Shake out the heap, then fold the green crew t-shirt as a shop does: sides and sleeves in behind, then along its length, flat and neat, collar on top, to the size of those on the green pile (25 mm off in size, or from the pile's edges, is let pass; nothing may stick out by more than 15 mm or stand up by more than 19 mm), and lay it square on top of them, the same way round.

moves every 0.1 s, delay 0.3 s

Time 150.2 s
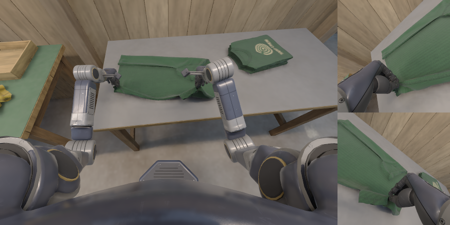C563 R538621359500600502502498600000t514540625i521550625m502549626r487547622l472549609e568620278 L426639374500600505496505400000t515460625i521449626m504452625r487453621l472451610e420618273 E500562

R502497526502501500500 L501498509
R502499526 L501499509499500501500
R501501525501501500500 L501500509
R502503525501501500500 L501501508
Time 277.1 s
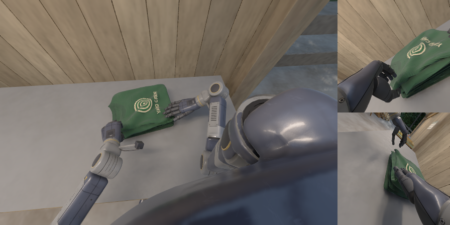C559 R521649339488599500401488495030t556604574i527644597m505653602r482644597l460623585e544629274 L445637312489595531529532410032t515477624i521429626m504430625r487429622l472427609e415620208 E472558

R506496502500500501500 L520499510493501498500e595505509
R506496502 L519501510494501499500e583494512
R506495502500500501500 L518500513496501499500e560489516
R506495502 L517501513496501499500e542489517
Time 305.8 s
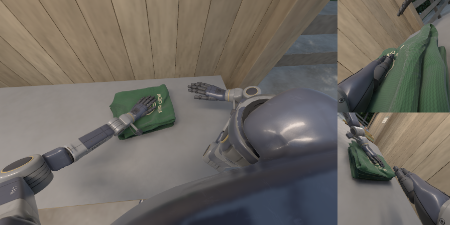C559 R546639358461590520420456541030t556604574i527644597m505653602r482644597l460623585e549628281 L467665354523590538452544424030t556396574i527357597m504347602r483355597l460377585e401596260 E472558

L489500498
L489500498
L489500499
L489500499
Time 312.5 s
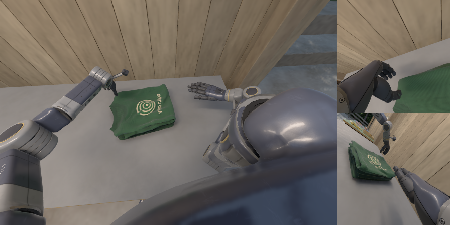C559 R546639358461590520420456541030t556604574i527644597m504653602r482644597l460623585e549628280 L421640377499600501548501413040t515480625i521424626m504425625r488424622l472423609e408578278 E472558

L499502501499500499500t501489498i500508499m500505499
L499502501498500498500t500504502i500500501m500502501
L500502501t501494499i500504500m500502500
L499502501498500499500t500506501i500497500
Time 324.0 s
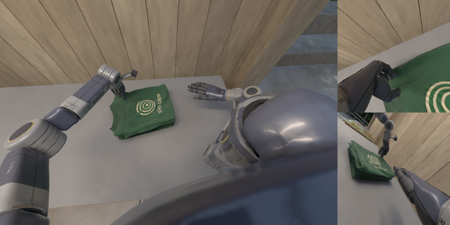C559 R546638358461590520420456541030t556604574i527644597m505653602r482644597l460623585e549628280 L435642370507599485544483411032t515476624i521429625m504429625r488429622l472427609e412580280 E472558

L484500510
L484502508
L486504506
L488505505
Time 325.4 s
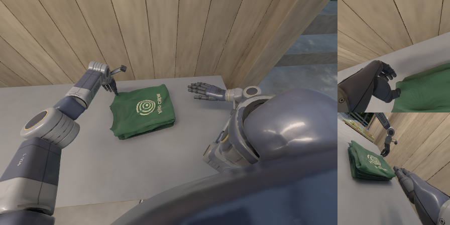C559 R546639357461590520420456541030t556604574i527644597m504653602r482644597l460623585e549628280 L420645381507599486547485413033t515477624i521429625m504429625r488428621l472426609e422576287 E472558

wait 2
Lt504499501i500496501m500499501
Lt528485498i501479500m500486503r500495501l500499500
Lt547465486i503456492m499461502r498478502l497490499
Lt546447469i505442478m500442492r497457496l492473494
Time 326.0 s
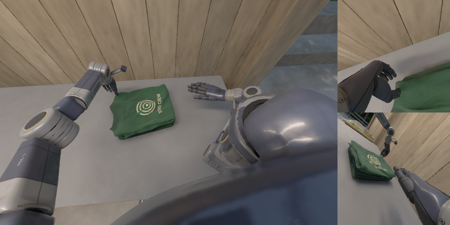C559 R546639357461590520420456541030t556604574i527644597m505653602r482644597l460623585e549628280 L420645381507599486547485413034t515477624i521428625m504429625r488428621l472426609e422577286 E472558

Lt519440457i504455476m500441479r496444483l490461483
Lt494452463i502478484m501464481r497457480l493468482
Lt487473478i501491492m501484488
Lt494492493i500499499m500497496l499494495
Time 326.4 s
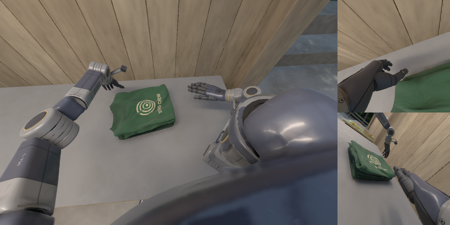C559 R546639357461590520420456541030t556604574i527644597m505653602r482644597l460623585e549628280 L420645381507599486547485413044t570435604i525374612m504377624r485394621l466406606e422577286 E472558

Lt498499499i499516510m500509505r500502502l499499500
Lt502503503i498541513m500532512r502520510l501509506
Lt503505504i498549504m500550507r503542510l504528510
Lt504505504i498538494m500546498r503550499l506541503
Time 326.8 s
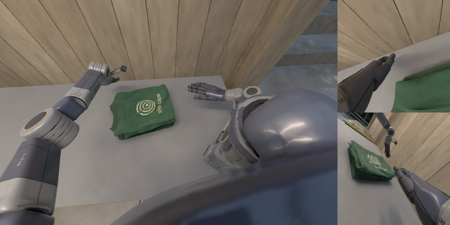C559 R546639357461590520420456541030t556604574i527644597m505653602r482644597l460623585e549628280 L420645381507599486547485413026t561399574i526361602m504353608r483362604l461381590e422577286 E472558

Lm500527494r502537491l505536494
Lr501517492
Li500502498m500505496l501507496
Ll501502499
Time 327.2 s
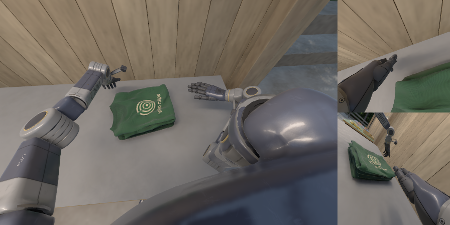C559 R546639357461590520420456541030t556604574i527644597m505653602r482644597l460623585e549628280 L420645381507599486547485413000t563403579i523416608m504408616r486412611l467418598e422577286 E472558

Li499506503r501506503l501505503
hold
Li499506503r501506503l500505503
Li499506503r500504503l501505502
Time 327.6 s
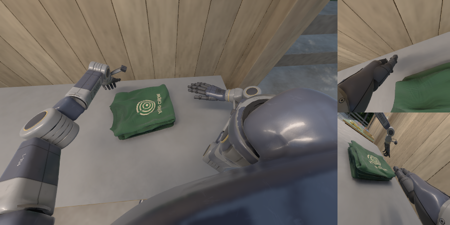C559 R546639357461590520420456541030t556604574i527644597m505653602r482644597l460623585e549628280 L420645381507599486547485413000t564404579i523419605m505416611r487422606l469431592e422577286 E472558

Li499506503r500502503l501505502
Li499506503r500500503l501505502
Li500507502r500498503l501503502
Li500505502r500497503l500501502
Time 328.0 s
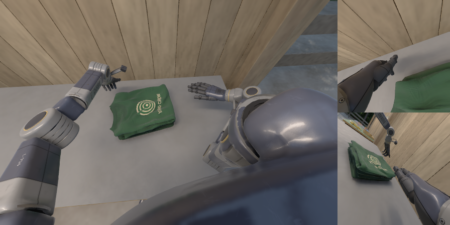C559 R546639357461590520420456541030t556604574i527644597m505653602r482644597l460623585e549628280 L420645381507599486547485413000t564404579i521427611m505416611r488429611l469438596e422577286 E472558

Li500502503r500497503l500499503
Li500499503r500497503l499498503
Li500497503r500497503l500498503
Li500496503r500496503l499497503
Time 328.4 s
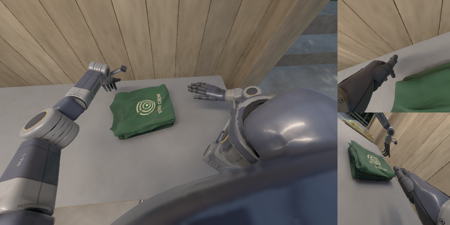C559 R546639357461590520420456541030t556604574i527644597m505653602r482644597l460623585e549628280 L420645381507599486547485413000t564404579i521435614m505416611r488426615l470441599e422577286 E472558

Li500496503r500496502l500496502
L500499498i502489489r499502488l499494490
L501499498501500500500i502490488r499501487
L503498499502500500500l499496492
L505497499502500501500i501496496l499497497
L506497499503501502500l499499498
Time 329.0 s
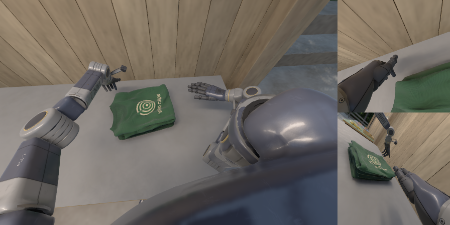C559 R546639357461590520420456541030t556604574i527644597m505653602r482644597l460623585e549628280 L420645381507599486547485413000t564404579i521428616m505416611r487422616l470435601e422577286 E472558

L507498499504501502500
L508498500504501501500
L509498500504501501500
L509499499504501502500
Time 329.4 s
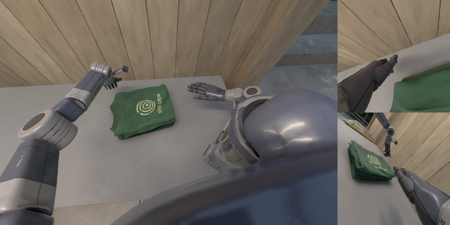C559 R546639357461590520420456541030t556604574i527644597m505653602r482644597l460623585e549628280 L422644381505599490547488412000t564404579i523420605m505416611r487422606l468431592e420577285 E472558

L509499499503501502500
L509499499503501502500
L510499498504501501500
L510500498503501501500
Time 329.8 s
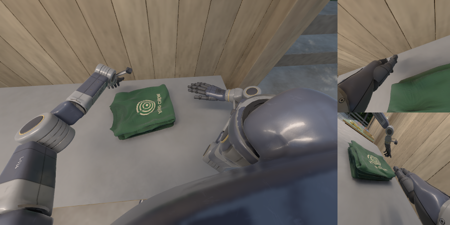C559 R546639357461590520420456541030t556604574i527644597m505653602r482644597l460623585e549628280 L426644382503600496546495411000t564404579i523419605m505416611r487422606l468431591e418579284 E472558

L509502498502502501500
L510503498502503501500e502500502
L510505499502503501500
L509505499502502501500
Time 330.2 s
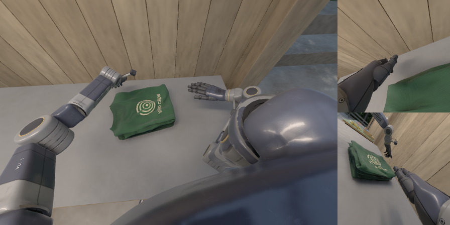C559 R546639358461590520420456541030t556604574i527644597m505653602r482644597l460623585e549628280 L430644382500600500545500410000t564404579i523419605m505416611r487422606l468431591e417580283 E472558

L508506498502502500500
L507505498502502500500
L505504498
L503502499500501500500
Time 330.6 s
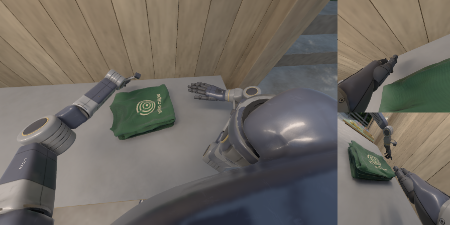C559 R546639358461590520420456541030t556604574i527644597m505653602r482644597l460623585e549628280 L434646382499600503541503409000t564404579i523419605m505416611r487422606l468431591e418581283 E472558

L501500499
hold
hold
hold
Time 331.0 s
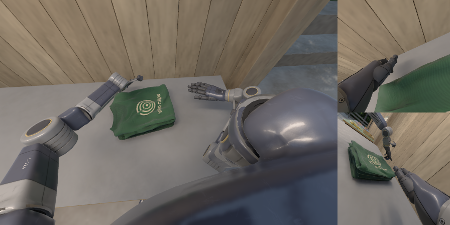C559 R546639358461590520420456541030t556604574i527644597m505653602r482644597l460623585e549628280 L437648382499600505539505408000t564404579i523419605m505416611r487422606l468431591e419582283 E472558

hold
L500500498
L500500498501501501500
L500502498501502501500
L500503498501503500500
L500503498501503500500
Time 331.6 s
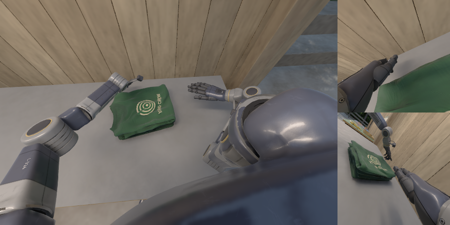C559 R546639357461590520420456541030t556604574i527644597m505653602r482644597l460623585e549628280 L437648382498600505539505408000t564404579i523419605m505416611r487422606l468431591e419582283 E472558

L499504498501503500500
L499505498501503500500
L500506498501503501500
L500508498501503501500
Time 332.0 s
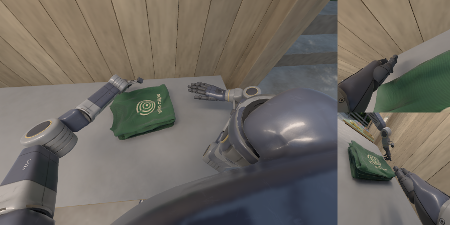C559 R546639358461590520420456541030t556604574i527644597m505653602r482644597l460623585e549628280 L437650382498600506535506406000t564404579i523419605m505416611r487422606l468431591e418583282 E472558

L500509497500503500500
L500508494500503500500
L501506493500503500500
L502503491
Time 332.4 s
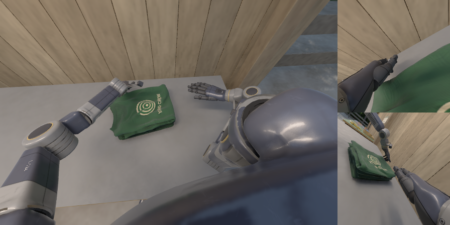C559 R546639358461590520420456541030t556604574i527644597m505653602r482644597l460623585e549628280 L437653382497600507530508405000t564404579i523419605m505416611r487422606l468431591e418585281 E472558

L503500489
L503498488
L503497489e492499496
L502498490
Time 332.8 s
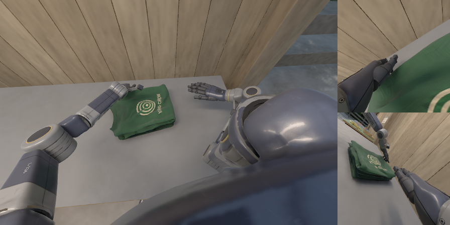C559 R546639358461590520420456541030t556604574i527644597m505653602r482644597l460623585e549628280 L438656379497600507527507404000t564404579i523419605m505416611r487422606l468431591e417587279 E472558

L502498491
L502499493
L502500494
L501500496m501502500
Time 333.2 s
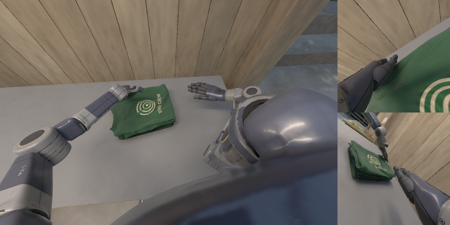C559 R546639358461590520420456541030t556604574i527644597m505653602r482644597l460623585e549628280 L439655375497600507527507404000t564404579i523419605m504415611r487422606l468431591e413587277 E472558

Lm501503500
hold
Lm500503500
Lm500503500
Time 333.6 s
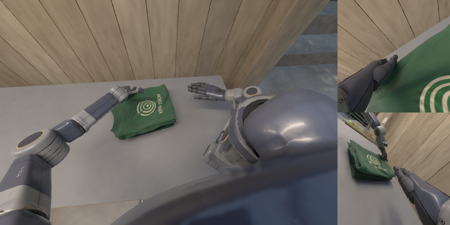C559 R546639358461590520420456541030t556604574i527644597m505653602r482644597l460623585e549628280 L439655374497600507527507404000t564404579i523419605m505414611r487422606l468431591e412588276 E472558

Lm500504500
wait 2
L501500497
L501501496
L501502496m500504500
L501503496
L501503495
L501503494
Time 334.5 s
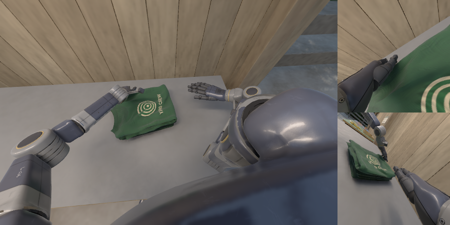C559 R546639358461590520420456541030t556604574i527644597m505653602r482644597l460623585e549628280 L439655373497600507527507404000t564404579i523419605m505416611r487422606l468431591e412588276 E472558

L502504492
L502504492i499501500m501505500
L502504492
L503504491
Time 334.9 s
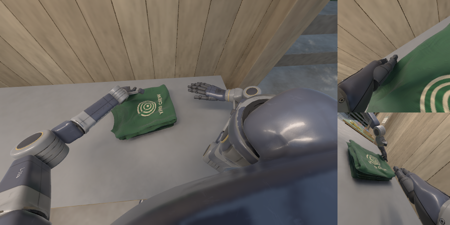C559 R546639358461590520420456541030t556604574i527644597m505653602r482644597l460623585e549628280 L440655373497600508527508404000t564404579i523419605m505415611r487422606l468431591e411588275 E472558

L503504492
L502504492m500505500
L502504492
L502504492m500505500
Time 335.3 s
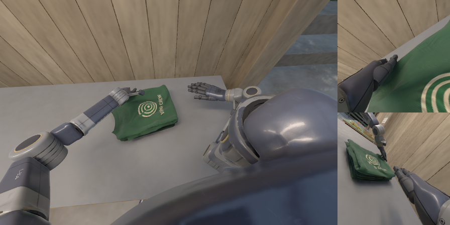C559 R546639358461590520420456541030t556604574i527644597m505653602r482644597l460623585e549628280 L440655371497600508527508404000t564404579i523420605m505415611r487422606l468431591e410589274 E472558

L502504492i501500500
L502504492m500506501
L502504493
hold
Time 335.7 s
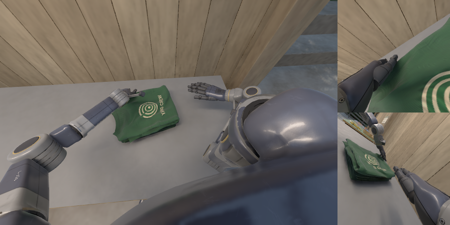C559 R546639358461590520420456541030t556604574i527644597m505653602r482644597l460623585e549628280 L441655369497600508527508404000t564404579i523420605m505415611r487422606l468431591e409590273 E472558

hold
hold
Li500499500
hold
L501503496499499499500i499500500
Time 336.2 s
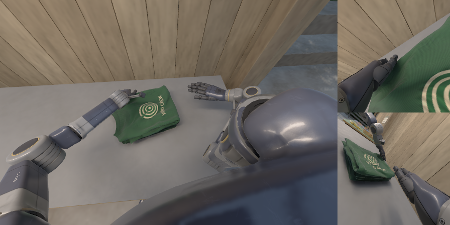C559 R546639358461590520420456541030t556604574i527644597m505653602r482644597l460623585e549628280 L441655368497600508527509404000t564404579i524419605m505415611r487422606l468431591e409590272 E472558

L501501497
L501500498498498499500
L502499498498497499500
L502498498499497499500
L502498497499498499500m501503499
L503498494
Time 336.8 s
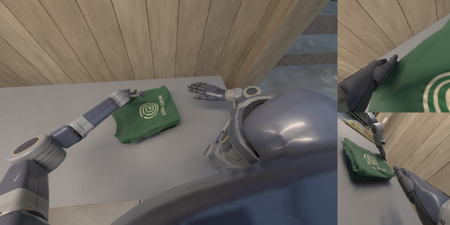C559 R546639358461590520420456541030t556604574i527644597m505653602r482644597l460623585e549628280 L442655368498600507529507405000t564404579i523420605m505418612r487422606l468431591e409590273 E472558

L504499491m500502499
L504500490m500501499
L503500491
L501501493m500499500
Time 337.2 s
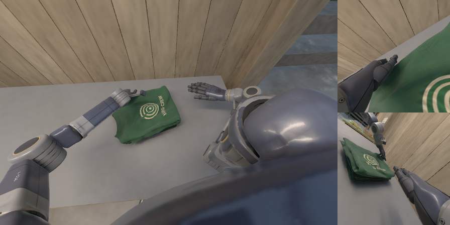C559 R546639357461590520420456541030t556604574i527644597m505653602r482644597l460623585e549628280 L443654366499600506532506405000t564404579i523420605m505419611r487422606l468431591e409590273 E472558

L501501495
hold
Lm499500501
hold
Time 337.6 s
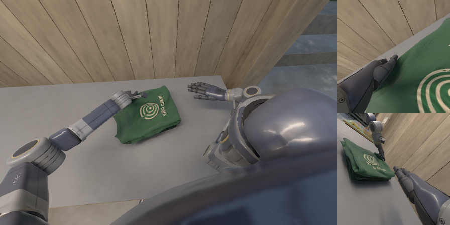C559 R546639358461590520420456541030t556604574i527644597m505653602r482644597l460623585e549628280 L444654364499600506532506405000t564404579i523420605m505418610r487422606l468431591e408591271 E472558

Lm500500501
Lm500500501
hold
R499499498 L499500499500499500500m500499501
R497499497497501499500 L498498499
R494498494494501498500 L497497499
R491496490491502496500 L496496500501500501500
R489495488489502495500 L496496502
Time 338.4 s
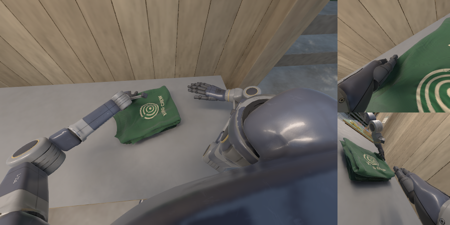C559 R546639357461590519420457542030t556604574i527644597m504653602r482644597l460623585e549628280 L444654363498600506532506406000t564404579i523420605m505416611r487422606l468431591e408591271 E472558

R486494485487502494500 L496496505
R483494483485503493500 L496497509
R482494482484503493500 L495497511m500500499e505493509
R481493481484503493500 L495497511e505492509
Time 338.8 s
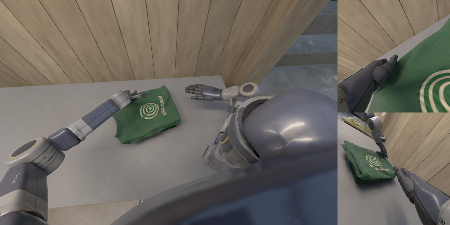C559 R542637353468594507419469549030t556604574i527644597m504653602r482644597l460623585e548628280 L443653364497600507532507406000t564404579i523420605m505416612r487422606l468431591e408591271 E472558

R480492481484503493500 L495498510499499499500
R480492481484502494500 L496497508498498499500
R482492483486502495500e512499504 L496497506498498499500
R484492485488502495500e522498502 L497497505499498499500
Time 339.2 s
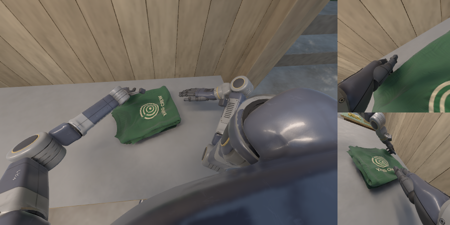C559 R534635344478596484419491558030t556604574i527644597m504653602r482644597l460623585e547628279 L441652369497600506532507406000t564404579i523420605m505416611r487422606l468431591e409589274 E472558

R483491484488502495500e528495504 L497496505498498499500
R478488480486502495500e533492508 L497496505497498499500
R475487477484503494500e534489514 L496496506498498499500
R473487475484503493500e530487519 L495496506498498499500
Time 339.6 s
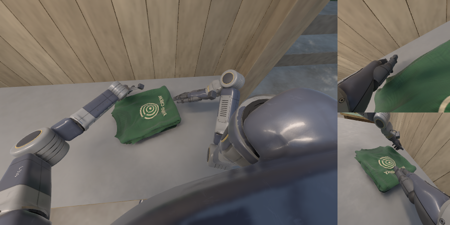C559 R527631337486593465421511561030t556604574i527644597m504653602r482644597l460623585e552628280 L439651373499600503536503407000t564404579i523420605m505416611r487422606l468431591e412587277 E472558

R472488474484503493500e524486523 L496495506497498499500
R472489473483503493500e516487525 L496494506497497499500
R472491473483503494500e508489524 L497494505498498499500
R472494472484503494500e505490522 L497495503498498499500
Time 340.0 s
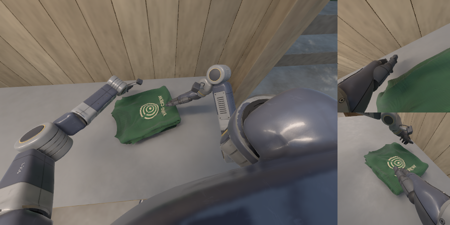C559 R516626326494583445426533559030t556604574i527644597m505653602r482644597l460623585e565623285 L437650376501600498538498408000t564404579i523420605m505416611r487422606l468431591e415585280 E472558

R471497469484503493500e505489521 L497496502498498499500
R470501465484503493500e505489519 L497496501
R469505463484504494500e504489518 L499497500
R469508462484504494500e503488519 L500498499500500500500
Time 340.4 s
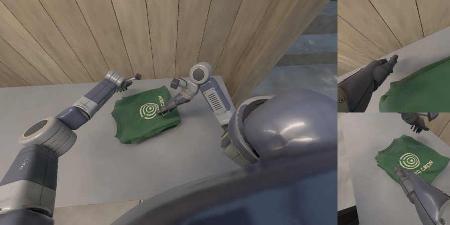C559 R504622314499568426433554550030t556604574i527644597m505653602r482644597l460623585e570618296 L436648378503600494542494409000t564404579i523420605m505416611r487422606l468431591e418582283 E472558

R472514466486503494500e498492515
R475524475490502496500e491502503
R480532485494502498500e490510492
R488537492e495510487
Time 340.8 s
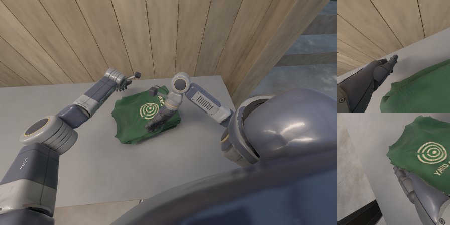C559 R491624298502548412442572538030t556604574i527644597m505653602r482644597l460623585e572613304 L436647378503600494542493410000t564404579i523420605m505416611r487422606l468431591e419581283 E472558

R495535497
R499526500
R500516501
R500507500
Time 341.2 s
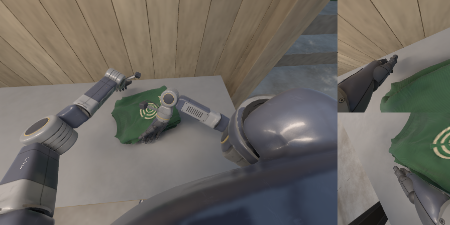C559 R484638292502540408445577532030t556604574i527644597m505653602r482644597l460623585e569615302 L436647378503600494542493410000t564404579i523420605m505416611r487422606l468431591e419581283 E472558

hold
hold
R500499500
R499499501
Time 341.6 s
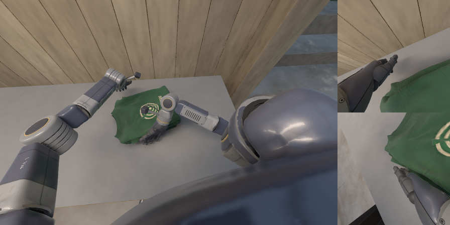C559 R484645292502541409445576533030t556604574i527644597m505653602r482644597l460623585e569617299 L436647378503600494542493410000t564404579i523420605m505416611r487422606l468431591e419581283 E472558

R499500503
R499500504
R498499505
R497499505
R497500505
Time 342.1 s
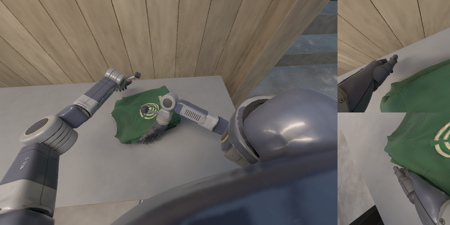C559 R484645293502541409445576533030t556604574i527644597m505653602r482644597l460623585e569617300 L436647378503600494542493410000t564404579i523420605m505416611r487422606l468431591e419581283 E472558

R497500505
R497500504m500501498r500499501
R496500504m500502498r500499502
R495499503r500501500
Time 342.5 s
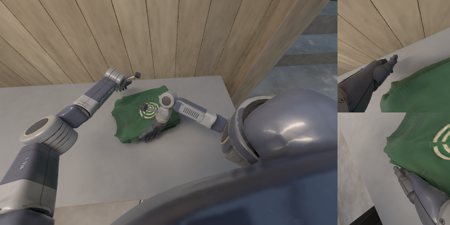C559 R483645296502541409445576533029t556604574i527644597m505652603r482644597l460623585e568616302 L436647379503600494542493410000t564404579i523420605m505416611r487422606l468431591e419581284 E472558

R494499502500501500500m499502498
R494500502m500501498
R494500502501501500500m500502498
R493500502501502500500m500501498
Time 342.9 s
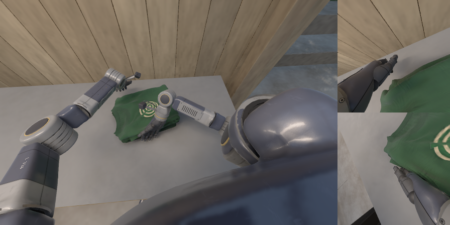C559 R481645298502541409445576533030t556604574i527644597m504654602r482644598l460623585e566616304 L436647379503600494542493410000t564404579i523420605m505416611r487422606l468431591e419581284 E472558

R494500502
R494499502500501500500
R494499502
R494500502500501500500m500501500
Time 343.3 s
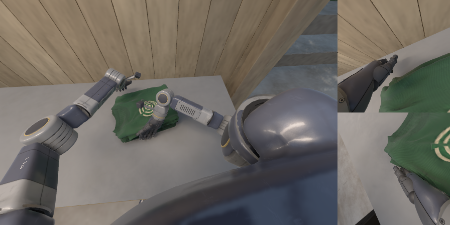C559 R478645299500541409445576535030t556604574i527644597m504654601r482645598l460623585e565615306 L436647379503600494542493410000t564404579i523420605m505416611r487422606l468431591e419581284 E472558

R494500502m500501499
R495499502500501500500
R496499501m501501499
R497500501m500502498r500501498
